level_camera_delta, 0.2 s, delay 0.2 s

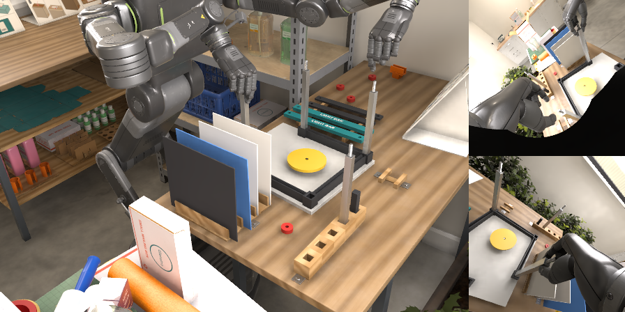R -3 578 1128, 2 100 -1, 69 -2 -73, 3, tips 16 33 124, 17 57 126, 6 45 63, -10 43 56, -22 41 51. L 339 516 1162, -1 100 0, 67 1 74, 18, tips 15 -24 124, 15 -70 126, 6 -44 75, -10 -41 66, -21 -40 59. Base. Camera 1629, -3 56 83, 100 5 0

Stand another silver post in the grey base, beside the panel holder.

R500511500500500500497t504528489i504473487r500499500l501499501 L500500500500500500499t500500500i500500500m500501499r500500500l500500500 B500500500
